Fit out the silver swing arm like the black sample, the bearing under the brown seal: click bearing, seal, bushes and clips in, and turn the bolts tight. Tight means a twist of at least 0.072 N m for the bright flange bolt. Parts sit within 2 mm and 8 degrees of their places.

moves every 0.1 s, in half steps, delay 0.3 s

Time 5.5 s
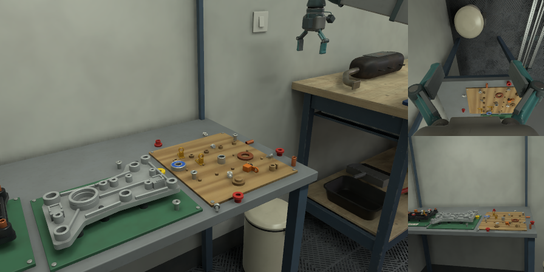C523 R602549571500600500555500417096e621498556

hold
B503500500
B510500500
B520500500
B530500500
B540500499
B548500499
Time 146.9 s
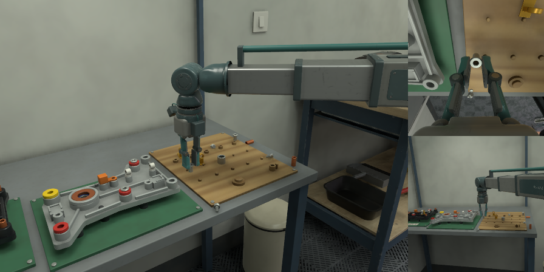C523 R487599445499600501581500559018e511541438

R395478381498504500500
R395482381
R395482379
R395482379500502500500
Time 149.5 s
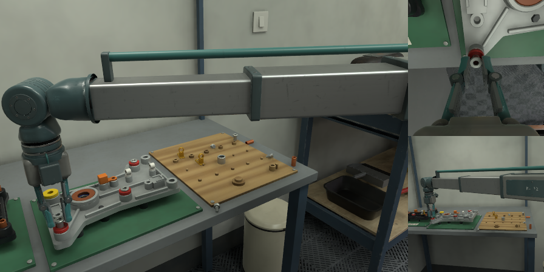C523 R428597379501600499584500555018e453540382

hold
R500500500500500500512
hold
hold
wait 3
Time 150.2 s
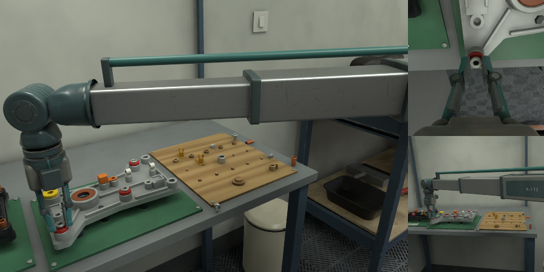C523 R428598379501600499584500555018e453541382

hold
R500500500
R500498500
R500486502
R505468507
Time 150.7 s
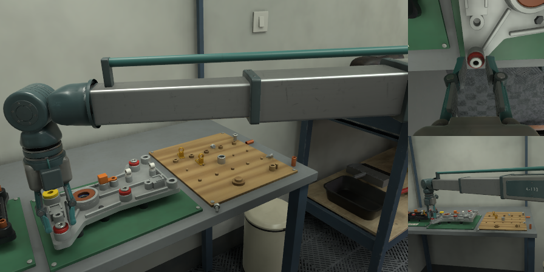C523 R428598380501600499584500555030e453541382

R521446531
R542434559500502500500
R567448596500504500500
R587470623500504500507
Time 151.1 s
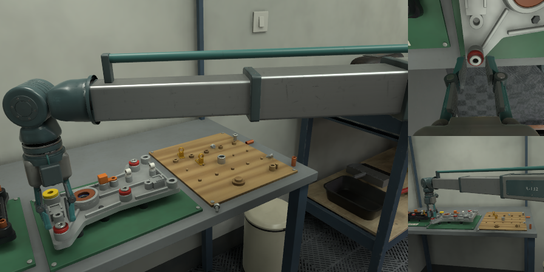C523 R429595380501600499584500555030e453539382

R597496638500504500500
R600510642502506500500
R600518642
R600520642502506500500
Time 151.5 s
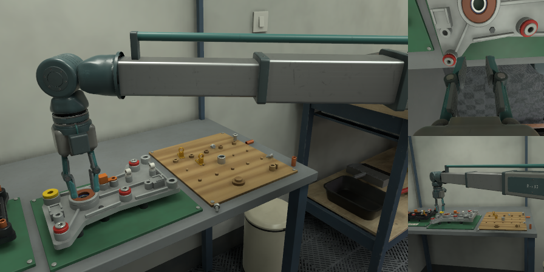C523 R441588398500600499585500553037e466532399

R600520644
R602518645500506498500
R602518645
R602518643500506498500
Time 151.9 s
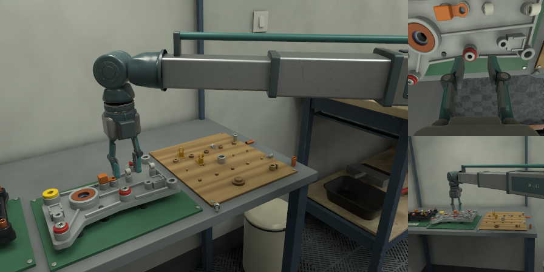C523 R456590419500600499586500551037e479534414

R600518642
R600518644502506500500
R600520644502506500500
R602520645502506500500
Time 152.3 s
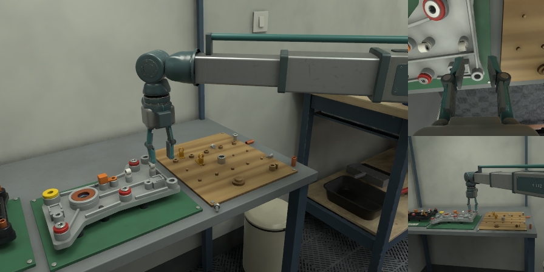C523 R475594445501600499588500548037e499537440

R602520643
R602518643500504500500
R600518642500506500500
R600518644
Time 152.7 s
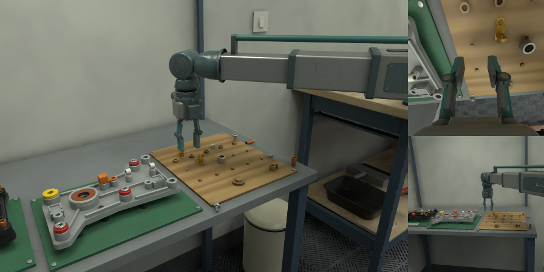C523 R490597466500600499589500546037e511539454

R600518644502506498500
R600518642502506498500
R595518636
R587518623502504500500
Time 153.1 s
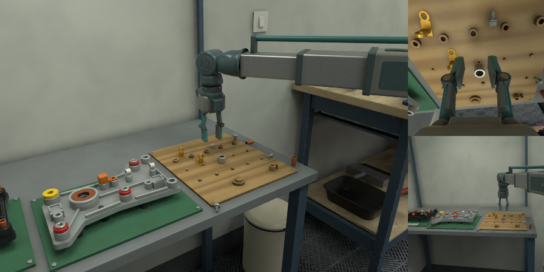C523 R508600492500600499590501543037e530542479

R567514596
R549508568
R526504537500502500500
hold
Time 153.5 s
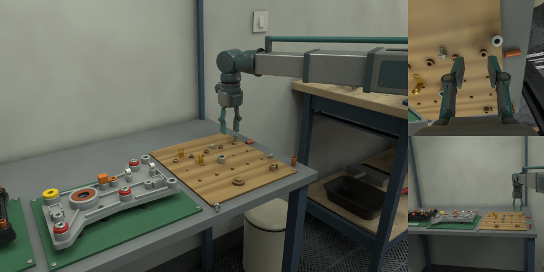C523 R522602511500600499591500541037e540544493

R504500504
hold
hold
R500508500502496498500
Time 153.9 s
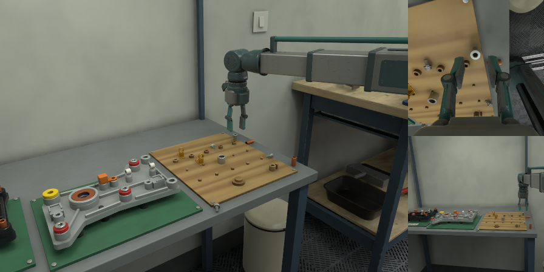C523 R526603517500600499592500540037e545545501

R498518502502494498500
R496528502502492500500
R496532502502492500500
R498526502
R500518500
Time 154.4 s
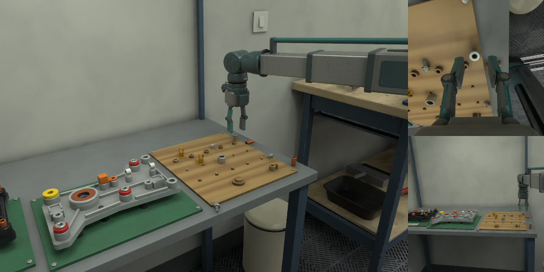C523 R526605517501600500591499542037e545546501

R500508500
hold
hold
R500500500500500500463
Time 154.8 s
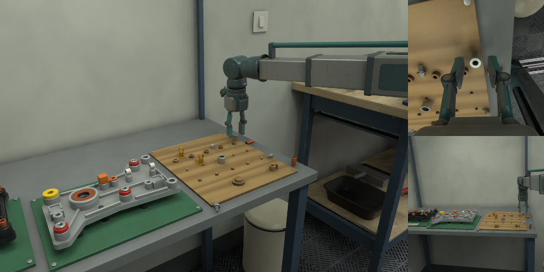C523 R526609517500600501590499544037e545550501

hold
hold
hold
hold
hold
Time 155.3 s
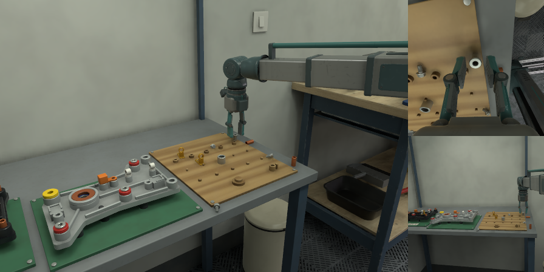C523 R526609517500600501590499544026e545550501

hold
hold
hold
hold
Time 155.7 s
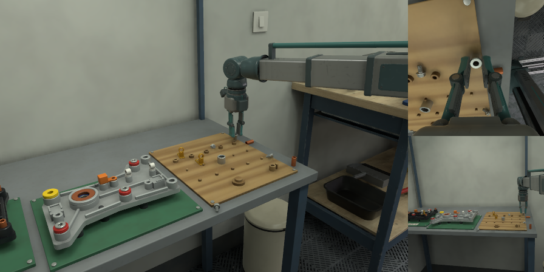C523 R526609517500600501590499544018e545550501

R498486500
R494468495
R478442479
R456426459
R427430431
R404444410498502500500
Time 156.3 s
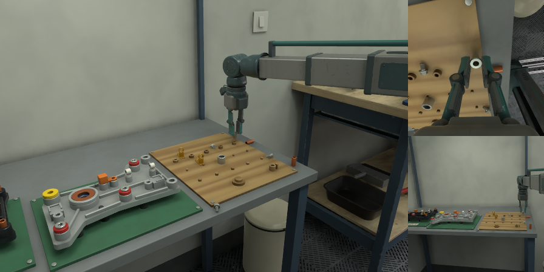C523 R526606517500600501590499544018e544549500

R385464394
R378478387
R377486383500502500500
R377490383
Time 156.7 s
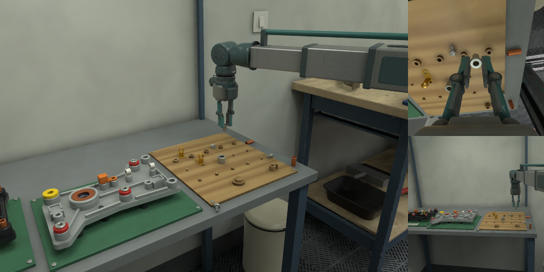C523 R514595506501600501590499544018e536539493

R377490383
R377490383
R377490383
R377490383500502502500
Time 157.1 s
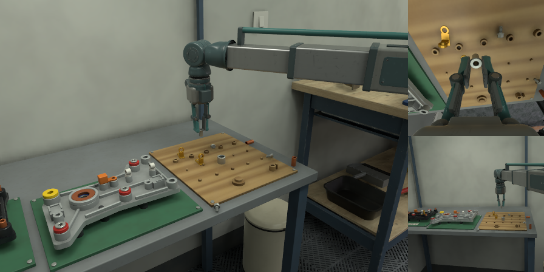C523 R493593488501600501590499543018e517536477

R377490383
R377490383
R377488383498502500500
R377490383
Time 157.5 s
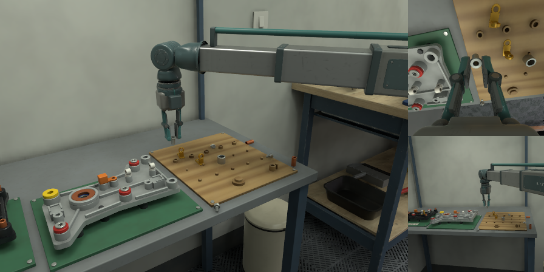C523 R473591469501600501590499543018e498535461

R377490383
R375490383
R375490383500502502500
R375490383
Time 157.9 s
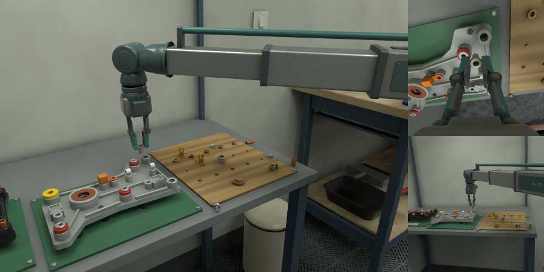C523 R452590450501600501591499542018e479533445

R376492385
R378496385500502500500
R386508392
R398520404
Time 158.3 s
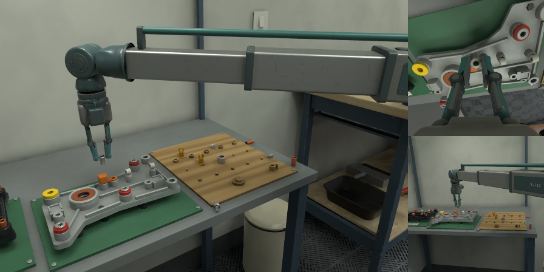C523 R429588429501600501591499541018e454532425

R427532431
R456536459
R480526482
R493514493
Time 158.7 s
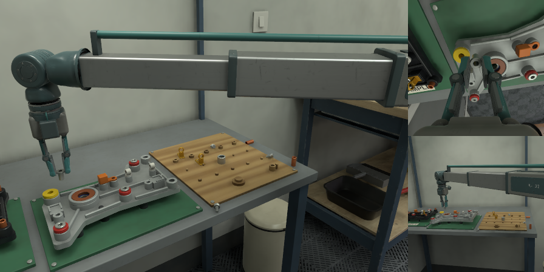C523 R412590413501600501592499540018e436534411

hold
hold
hold
R502506500
